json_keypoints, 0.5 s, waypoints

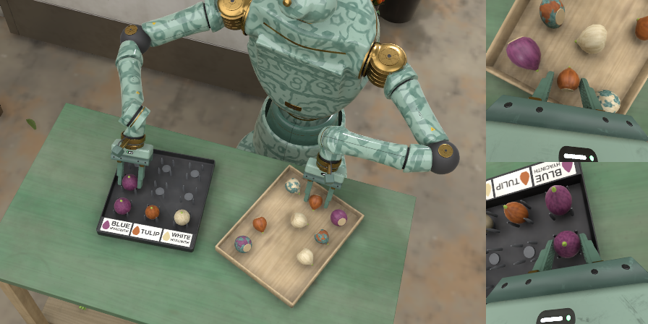R 672 -303 32, 52 14 -84, 26 -97 0, 47. L 481 208 27, 44 4 -90, 10 -100 0, 49. Base. Camera 1446 366 1739, -49 -20 -85, -43 90 3
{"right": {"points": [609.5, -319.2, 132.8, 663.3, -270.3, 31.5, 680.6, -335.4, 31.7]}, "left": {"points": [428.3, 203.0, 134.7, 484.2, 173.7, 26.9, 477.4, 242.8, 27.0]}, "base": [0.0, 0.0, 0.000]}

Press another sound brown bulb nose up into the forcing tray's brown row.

{"right": {"points": [612.9, -319.1, 115.5, 665.0, -275.7, 12.4, 679.5, -331.4, 12.3]}, "left": {"points": [430.2, 201.6, 134.0, 485.0, 181.4, 26.1, 479.9, 232.6, 26.2]}, "base": [0.1, 0.0, 0.000]}
